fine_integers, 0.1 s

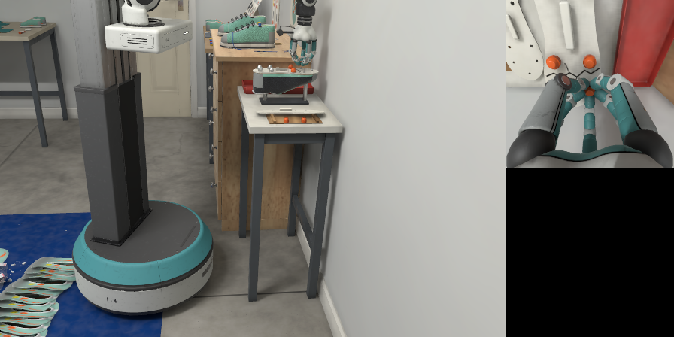R 601 328 981, 0 0 -100, 57 82 0, 15, tips 0 -15 146, 15 -5 145, 9 12 145, -9 13 146, -14 -5 145. Camera 830 -1531 1379, -20 88 -43, 97 23 3
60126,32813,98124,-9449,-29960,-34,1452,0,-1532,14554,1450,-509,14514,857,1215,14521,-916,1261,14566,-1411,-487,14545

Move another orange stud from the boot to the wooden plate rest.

60171,32610,98616,-9448,-29961,-32,28,0,-630,14072,348,-20,13823,126,131,13815,-140,85,13791,-123,-152,13762
